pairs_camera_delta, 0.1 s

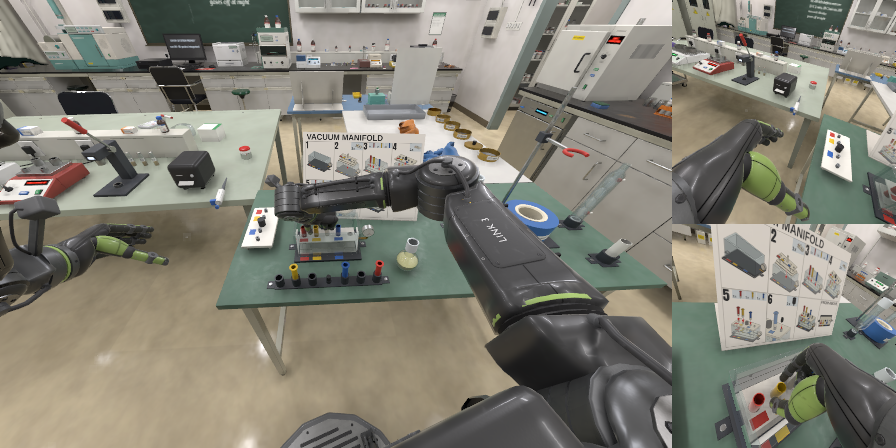R -59 11 681, -16 59 79, 73 -47 49, 15, tips 16 25 125, 15 66 126, 6 44 68, -10 40 62, -22 40 55. L -385 45 472, 50 19 84, 70 48 -53, 96, tips 15 12 123, 21 -106 124, 4 -106 125, -13 -107 122, -28 -104 102. Base. Head -19 42. Camera 549, 0 -74 -67

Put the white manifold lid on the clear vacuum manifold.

R: position x=+0 y=+0 z=+0 grip=-2 thumb thumb_x=+0 thumb_y=+2 thumb_z=+0 index index_x=+0 index_y=+1 index_z=+0 middle middle_x=+0 middle_y=+0 middle_z=+3 ring ring_x=+0 ring_y=+0 ring_z=+3 little little_x=+0 little_y=+0 little_z=+2 | L: position x=+0 y=+0 z=+0 thumb thumb_x=+0 thumb_y=+0 thumb_z=+0 index index_x=+0 index_y=+0 index_z=+0 middle middle_x=+0 middle_y=+0 middle_z=+0 | base forward=+0 left=+0 turn_left=+0.0
